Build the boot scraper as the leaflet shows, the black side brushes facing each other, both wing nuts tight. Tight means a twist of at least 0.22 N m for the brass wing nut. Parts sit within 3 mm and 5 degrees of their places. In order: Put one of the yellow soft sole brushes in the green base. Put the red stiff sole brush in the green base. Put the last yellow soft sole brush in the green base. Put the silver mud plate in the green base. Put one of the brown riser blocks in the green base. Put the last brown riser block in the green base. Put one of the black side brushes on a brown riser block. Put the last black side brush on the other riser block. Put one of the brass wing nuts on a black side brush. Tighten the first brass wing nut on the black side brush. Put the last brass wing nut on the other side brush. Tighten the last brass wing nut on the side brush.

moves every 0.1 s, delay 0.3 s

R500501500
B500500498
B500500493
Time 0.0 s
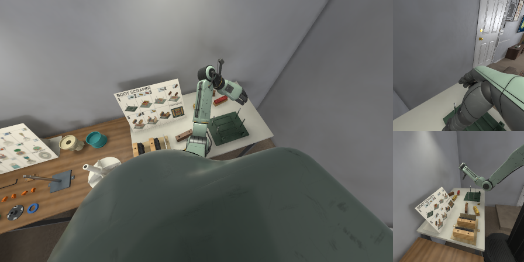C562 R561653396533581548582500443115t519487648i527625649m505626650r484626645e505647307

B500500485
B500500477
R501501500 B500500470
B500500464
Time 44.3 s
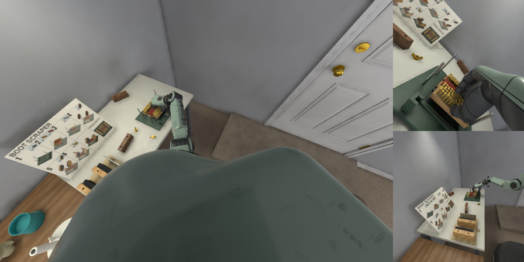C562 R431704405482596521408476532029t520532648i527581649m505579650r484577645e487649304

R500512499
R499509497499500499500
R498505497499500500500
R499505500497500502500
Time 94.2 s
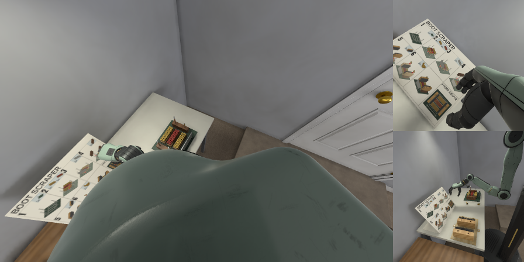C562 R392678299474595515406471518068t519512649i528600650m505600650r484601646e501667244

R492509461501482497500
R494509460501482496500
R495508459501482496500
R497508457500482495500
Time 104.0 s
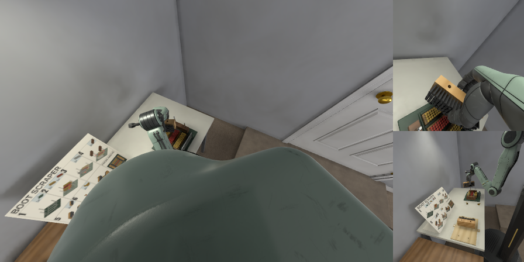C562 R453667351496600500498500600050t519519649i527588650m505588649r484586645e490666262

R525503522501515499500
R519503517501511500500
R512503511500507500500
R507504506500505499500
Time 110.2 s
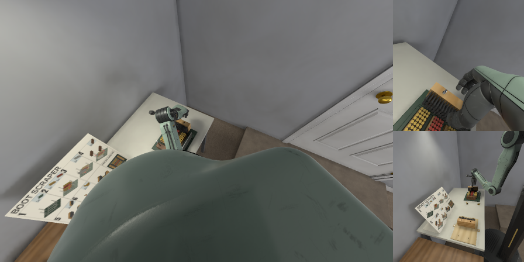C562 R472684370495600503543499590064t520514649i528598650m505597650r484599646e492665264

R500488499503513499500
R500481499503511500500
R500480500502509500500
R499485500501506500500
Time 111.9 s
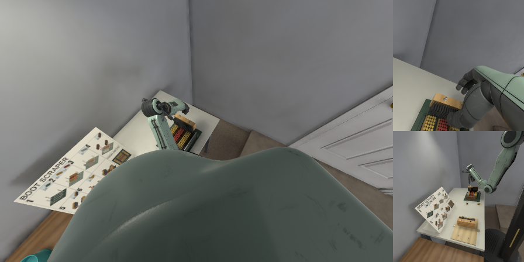C562 R472670370497599510568495573064t520514649i528598650m505597650r484599646e486663273

B500500562
B500500563
B500500563
B500500561
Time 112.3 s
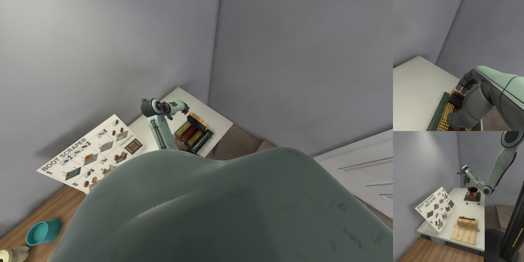C562 R472670369497599510568494573064t520514649i528598650m505597650r484599646e486663273

B500500558
B500500553
B500500547
B500500540
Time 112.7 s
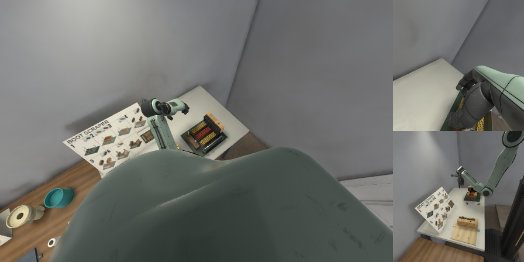C562 R472670369497599510568494573064t520514649i528598650m505597650r484599646e486663273

B500500532
B500500523
R501501501 B500500514
R502501501 B499500507
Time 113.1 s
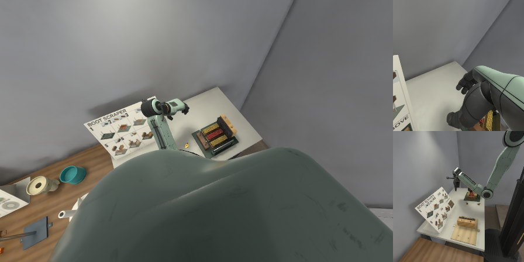C562 R472670369497599510568494573064t520514649i528598650m505597650r484599646e486663273

B494500507
B485500514
B474499524
R500499496 B465499533
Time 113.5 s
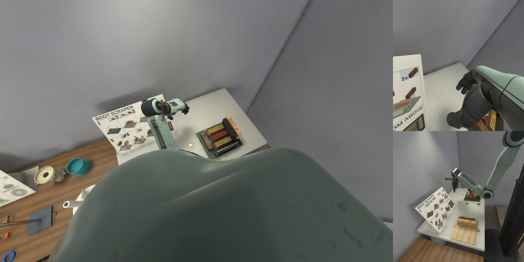C562 R472670370497599510568494573064t520514649i528598650m505597650r484599646e486663273

B458499540
B451498547
B446497552
R500501500 B443497553
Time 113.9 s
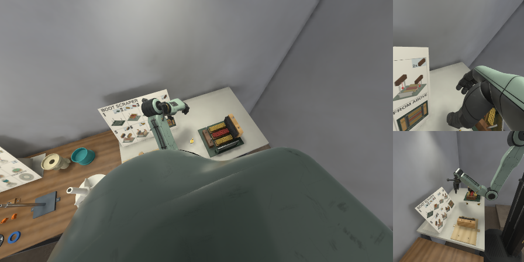C562 R472670369497599510568495573064t520514649i528598650m505597650r484599646e486663272

B442497554
B444497553
B447497551
B452498545
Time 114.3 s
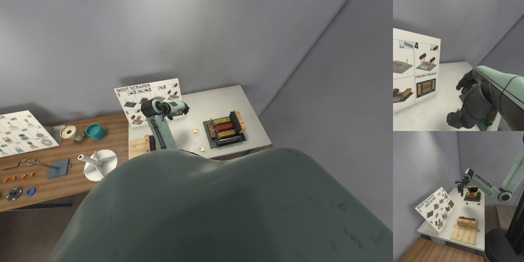C562 R472670369497599510568494573064t520514649i528598650m505597650r484599646e486663272

B458498539
B465499533
R500502501 B474499523
B485499514
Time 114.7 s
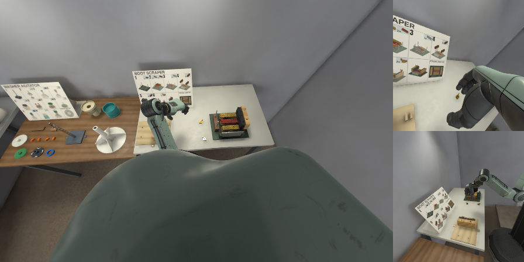C562 R472670370497599511568494573064t520514649i528598650m505597650r484599646e486663273

R501502502 B495500506
R500503503
hold
hold
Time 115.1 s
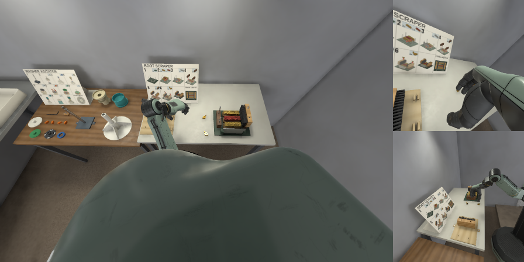C562 R472670370497599511568494573064t520514649i528598650m505597650r484599646e485663274

hold
R495504501501504500500t500498500i500502500m500502500r500502500 B500500500
R487510505503508501500m500503500
R480514509504511502500t500498500
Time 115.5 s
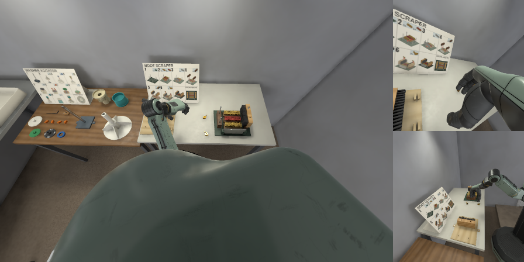C562 R472670369497599510568494573064t520514649i528598650m505597650r484599646e486663272

R475516510505514502500
R473517510505516502500
R473518510504517503500
R473518511504517503500
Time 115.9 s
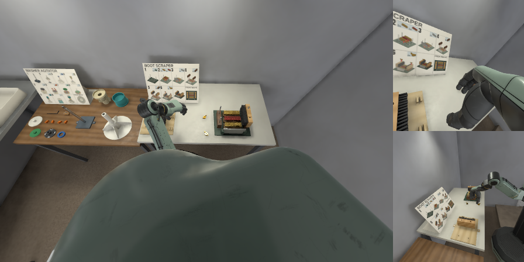C562 R467673372497599514576493565068t519513649i528600650m505600650r484601646e483662274

R472519511504516503500
R472519511503516503500
R473518511503516503500
R473517511503516503500
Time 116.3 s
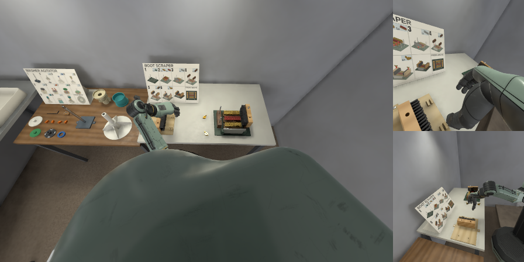C562 R455681377498598522590492542068t519512649i528600650m505600650r484601646e475659280

R475517510503514503500
R480516508502511502500
R486516506502509501500
R492514503501505501500
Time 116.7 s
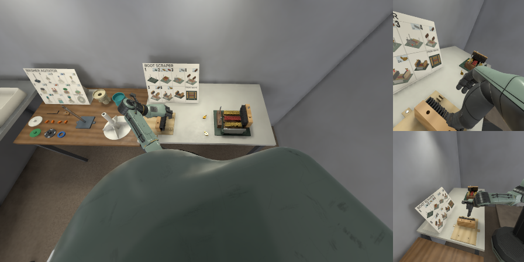C562 R443689382501596527598495517068t519512649i528600650m505600650r484601646e465652289

R497511501
R500506500
hold
hold
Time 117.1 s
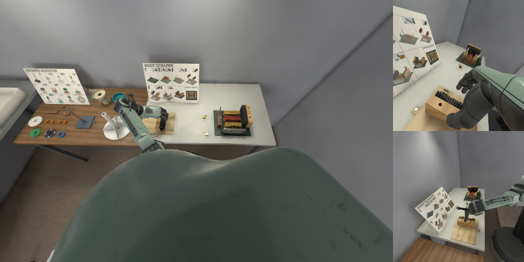C562 R436696384503595530600496503068t519512649i528600650m505600650r484601646e458645295

R501511499500499501500
R502521498
R502523499
R500520500t500502500i500499500m500498500r500499500
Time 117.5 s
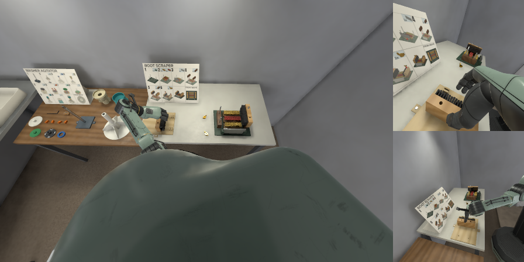C562 R436697384503596530600496504068t519512649i528600650m505600650r484601646e458645295

R499515500t500506500i500495500m500495500r500495500
R499511500m500495500
R500506500t500505500i500495500m500495500r500495500
Rt500504500i500495500m500494500r500495500
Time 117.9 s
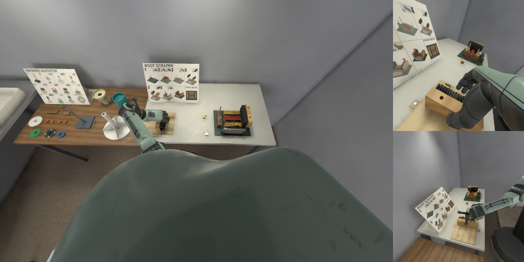C562 R437706384502596529600497504068t520513649i528600650m505600650r484601646e459646295

Ri500495500m500495500r500495500
Rt500499500i500494500m500494500r500494500
Rt500501500i500499500m500499500r500494500
Rt501514498i499493499m500497499
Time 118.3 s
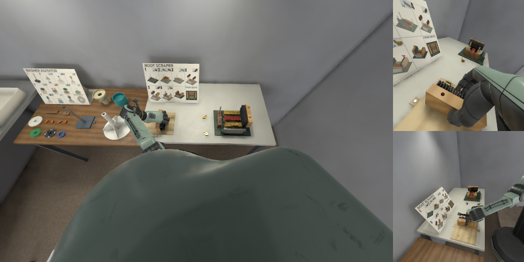C562 R436708384502596530600497505055t520519649i528593650m505593650r484594646e459646295

Rt502529494i499487497m500494498
Rt503537491i499481496m501491497r500494498
Rr500493498
Rt502536491i500479495m501488497
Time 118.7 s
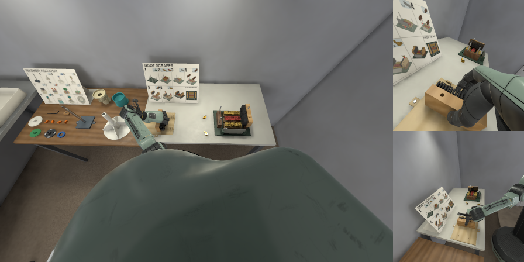C562 R436708384501596530600497505053t520519649i527591650m505590650r484588646e459646295

Rm500489497r500494499
hold
R500499500
R500491500
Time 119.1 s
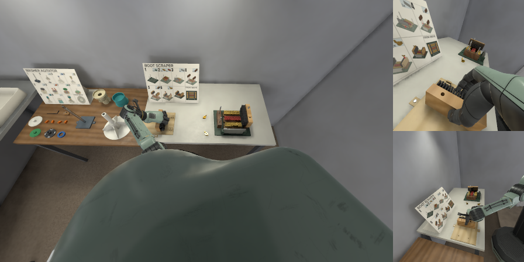C562 R436708384501596530600497505050t520521649i527590650m505589650r484588646e459646295

R502482500
R511475501
R522472501
R535475501
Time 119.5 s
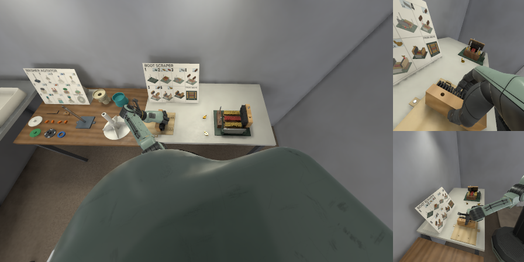C562 R437707383502596529600497505050t520520649i527590650m505589650r484587646e459646294

R545480501
R550484502
R550486502
R549486501500500499500
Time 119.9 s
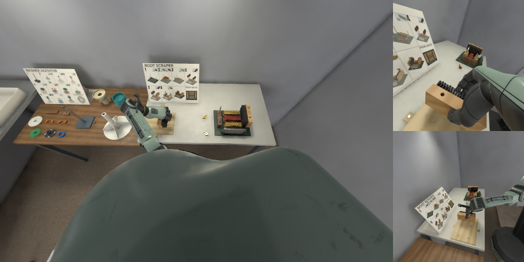C562 R446695384501596529600497505050t520520649i527590650m505589650r484587646e465650292

R549486501t501537490
R550486502
R550486502501500499500
R550486502
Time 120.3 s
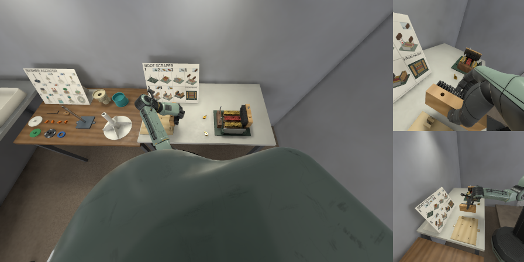C562 R468688385501596529600498505050t520520649i527590650m505589650r484587646e476656288

R550487501500500499500
R550486501
R550487502
R550488502
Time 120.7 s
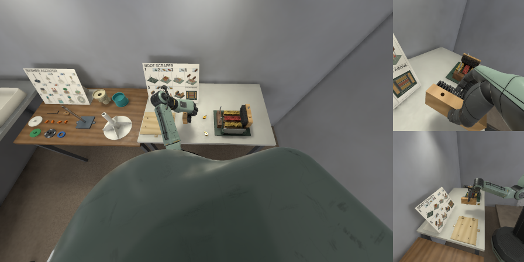C562 R491682386501596530600497506050t520520649i527590650m505589650r483587646e485658286

R550488501
R551488501501500499500
R550489501
R548491501
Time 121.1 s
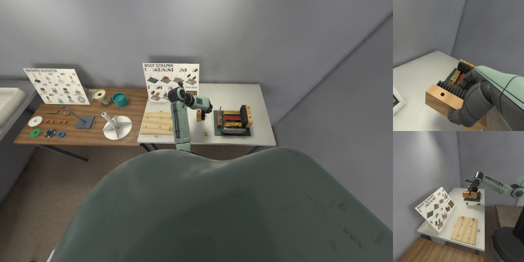C562 R513676387501596529600497506050t520520649i527590650m505589650r483587646e493659286

R545492502
R538493501t500537490i500480496r501494499
R529496501
R517501500500500499500
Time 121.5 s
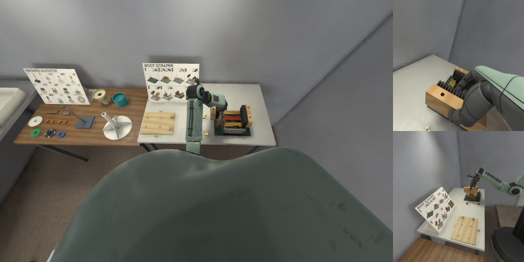C562 R536671388501595530600497506050t520520649i527590650m505589650r483587646e500658288

R508505500
R502506500
R500505500
R499505499
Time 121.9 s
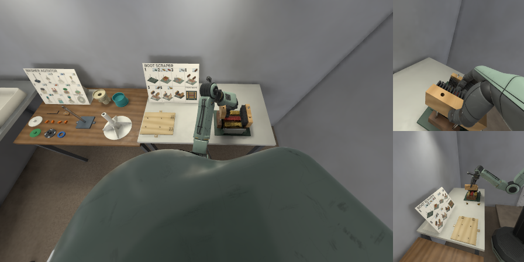C562 R549669389501596530600497506050t520520649i527590650m505589650r484587646e505657290

R499504499
hold
hold
R500504500501500501500
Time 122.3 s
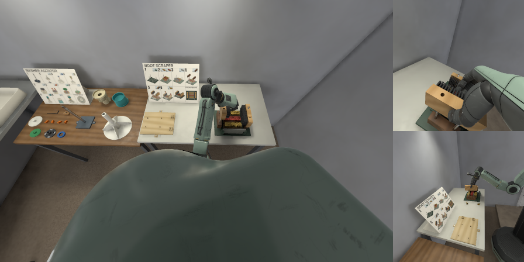C562 R550672389502595530600496506050t520520649i527590650m505589650r484587646e505657289

R500507499
R500508499500501501500
R500507500
R500506500
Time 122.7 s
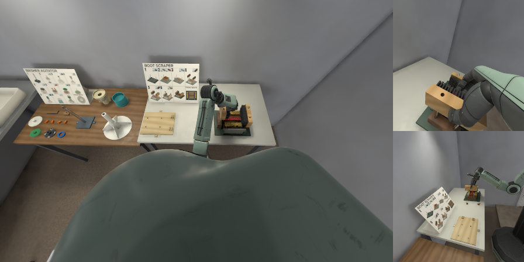C562 R550673389501595530600497506050t520520649i527590650m505589650r484587646e505658289

R500505500
R500503500
hold
hold
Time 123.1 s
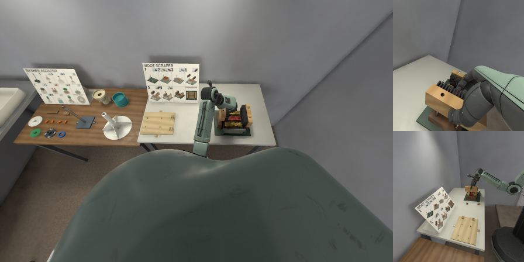C562 R550676389501595530600498505050t520520649i527590650m505589650r484587646e505658288

R500504500
R500508500
R499509500
R499508500
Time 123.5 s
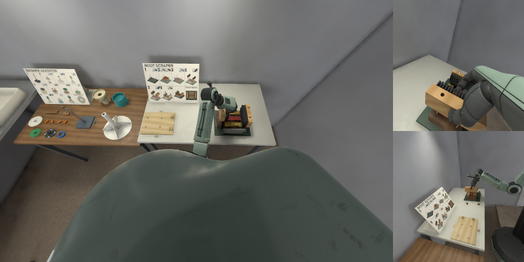C562 R550677389501595530600498505050t520520649i527590650m505589650r484587646e505658288

R500507500
R500506499
R500504499
hold
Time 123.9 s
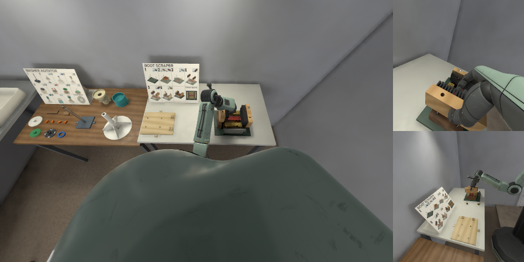C562 R549680389501595530600498505050t520520649i527590650m505589650r484587646e505659286

hold
hold
R500508500
R500517500
R500522499
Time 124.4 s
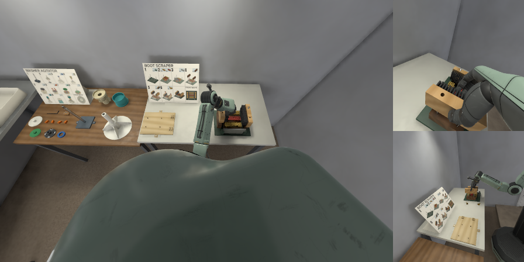C562 R549682389501595530600498505050t520520649i527590650m505589650r484587646e505659286

R500522499
R500518499501500500500
R500514499
R500510500
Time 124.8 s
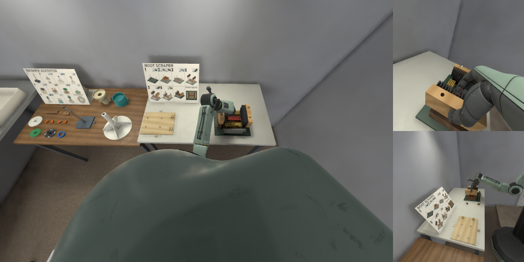C562 R549688389501595530600498505050t520520649i527590650m505589650r484587646e504660284

R500506500
R500503500
hold
hold
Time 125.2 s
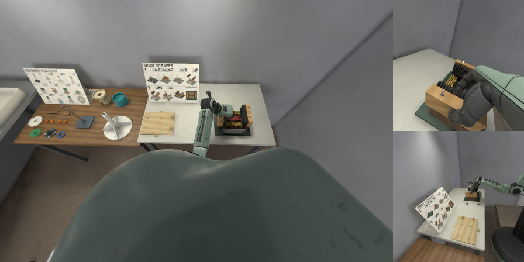C562 R550695389501595531600498505050t520520649i527590650m505589650r484587646e504660283

Rt499528493i500485497m500493498r500495499
R500499500t500510499i500495500m500497500r500498500
Rt500499500i500501500m500501500r500501500
hold
Ri500501500r500501500
